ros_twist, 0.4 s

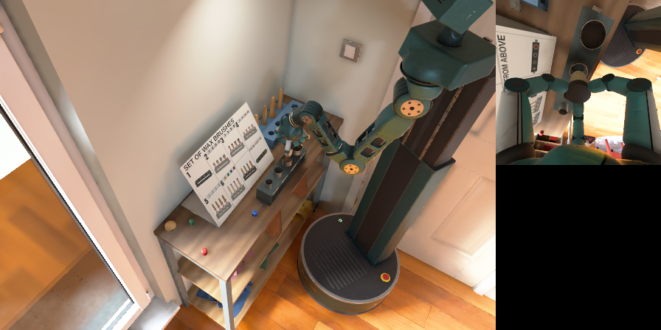R 307 -268 167, 0 0 -100, -32 95 0, 32, tips 0 -25 135, 21 12 135, -20 12 135. Base. Camera 915 521 1233, -30 -56 -77, -89 46 1

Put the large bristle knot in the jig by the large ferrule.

twist: {linear: {x: -0.001, y: 0.003, z: -0.044}, angular: {x: 0.00, y: 0.00, z: 0.00}}
gripper: {position: 0.017}
thumb: {thumb_x: 0.000, thumb_y: 0.000, thumb_z: 0.000}
index: {index_x: 0.000, index_y: 0.000, index_z: 0.000}
middle: {middle_x: 0.000, middle_y: -0.003, middle_z: 0.001}
cmd_vel: {linear: {x: 0.000, y: 0.000}, angular: {z: 0.000}}
